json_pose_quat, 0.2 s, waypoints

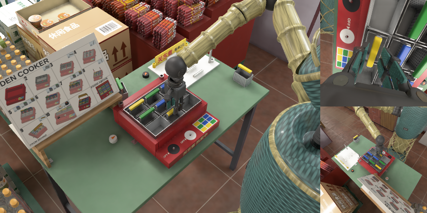R 618 -129 154, -1 0 -100, 99 -14 -1, 32. Base. Camera 79 664 1233, 41 -52 -75, -79 -61 0
{"arm": {"position": [0.618, -0.129, 0.154], "rotation": [0.001, -0.754, -0.657, 0.002], "gripper": 0.032}, "base": [0.000, 0.000, 0.000]}

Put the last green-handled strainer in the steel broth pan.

{"arm": {"position": [0.636, -0.130, 0.193], "rotation": [0.004, -0.751, -0.660, 0.002]}}
